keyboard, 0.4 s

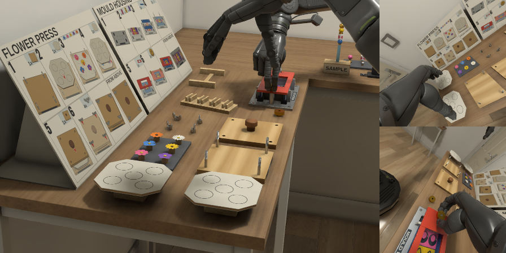R 238 478 1532, 0 100 1, -35 1 -94, 16, tips 14 32 124, 24 63 125, 7 63 125, -10 40 59, -21 40 53. L 105 282 1055, 0 100 0, 97 0 -25, 96, tips 15 12 123, 21 -106 124, 4 -106 125, -13 -107 122, -28 -104 102. Base. Camera 1340, 1 37 93, 100 -3 0

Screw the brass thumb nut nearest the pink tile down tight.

R> d1 s1 e35 x15 thumb 0 -1 0 index 0 -1 -1 ring 0 1 -1 little -1 2 -2
